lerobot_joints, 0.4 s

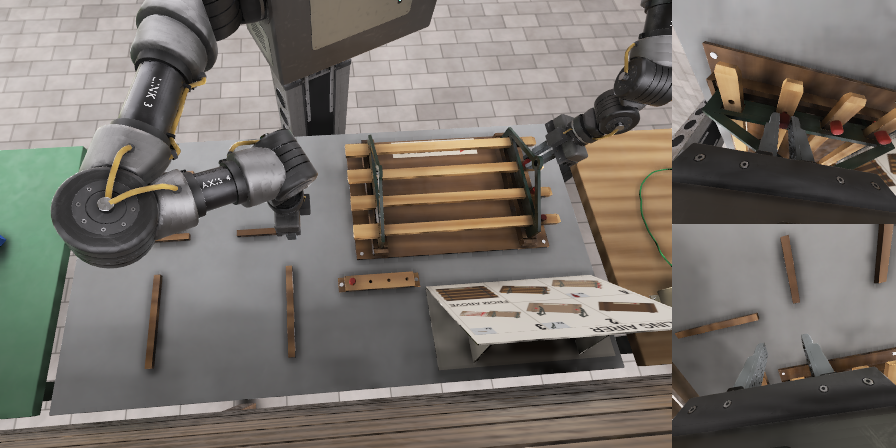R joints 94 41 -117 141 -72 -16 121, 335 -272 149, 0 -1 -100, -91 41 0, 48. L joints 87 55 -118 96 -53 19 17, 444 349 90, -17 -38 -91, 91 -41 0, 14. Torso joints 835. Base. Camera 636 -341 920, -31 19 -93, 48 88 2
{"right_j1.pos": 94.1, "right_j2.pos": 41.1, "right_j3.pos": -116.7, "right_j4.pos": 141.2, "right_j5.pos": -72.3, "right_j6.pos": -16.3, "right_j7.pos": 121.0, "right_grip.pos": 44, "left_j1.pos": 87.0, "left_j2.pos": 55.0, "left_j3.pos": -117.8, "left_j4.pos": 96.3, "left_j5.pos": -52.7, "left_j6.pos": 18.8, "left_j7.pos": 17.3, "left_grip.pos": 13, "t1.pos": 834.8, "forward.pos": 0.0, "left.pos": 0.0, "turn_left.pos": 0.0}

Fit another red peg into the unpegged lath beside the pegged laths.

{"right_j1.pos": 94.1, "right_j2.pos": 41.1, "right_j3.pos": -116.7, "right_j4.pos": 141.2, "right_j5.pos": -72.3, "right_j6.pos": -16.3, "right_j7.pos": 121.0, "right_grip.pos": 44, "left_j1.pos": 86.3, "left_j2.pos": 54.8, "left_j3.pos": -117.8, "left_j4.pos": 95.6, "left_j5.pos": -52.2, "left_j6.pos": 18.7, "left_j7.pos": 16.9, "left_grip.pos": 25, "t1.pos": 834.9, "forward.pos": -0.1, "left.pos": 0.0, "turn_left.pos": 0.0}
